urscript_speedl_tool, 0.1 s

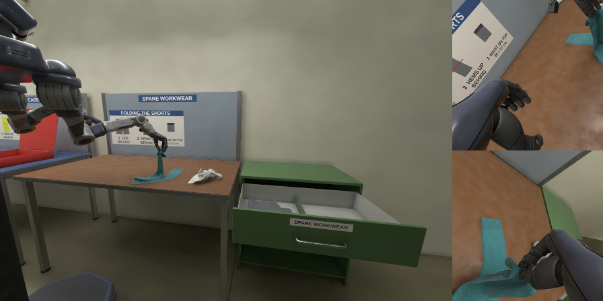R -437 219 1128, 16 97 -19, 76 0 65, 0, tips 13 37 125, 21 50 126, 7 52 127, -12 47 122, -27 49 109. L -856 107 1111, 0 100 0, -60 0 -80, 58, tips 15 -10 124, 21 -83 125, 4 -83 125, -13 -83 122, -28 -86 110. Base. Camera 1199, 0 18 98, 100 -1 0

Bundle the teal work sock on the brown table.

speedl(in_tool([0.019, 0.048, 0.049, -0.01, 0.12, -0.35]), a=5) # right
rq_move(255) # right
set_thumb([0.000, 0.000, 0.000]) # right
set_index([0.000, 0.000, 0.000]) # right
set_middle([0.000, 0.000, 0.000]) # right
set_ring([0.000, 0.000, 0.000]) # right
set_little([0.000, 0.000, 0.000]) # right
speedl(in_tool([0.000, 0.000, 0.000, 0.00, 0.00, 0.00]), a=5) # left
rq_move(101) # left
set_thumb([0.000, 0.000, 0.000]) # left
set_index([0.000, 0.000, 0.000]) # left
set_middle([0.000, 0.000, 0.000]) # left
set_ring([0.000, 0.000, 0.000]) # left
set_little([0.000, 0.000, 0.000]) # left
set_base([0.000, 0.000, 0.00])
